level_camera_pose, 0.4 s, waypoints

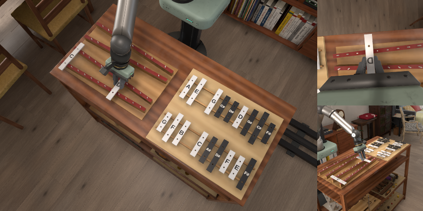R -195 986 448, -19 94 -28, -83 0 56, 22. Base. Camera 1942, -2 94 33, 100 2 0
R451747362481594472417500556022 B500500500

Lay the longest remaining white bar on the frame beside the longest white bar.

R421747384481594472418500557013
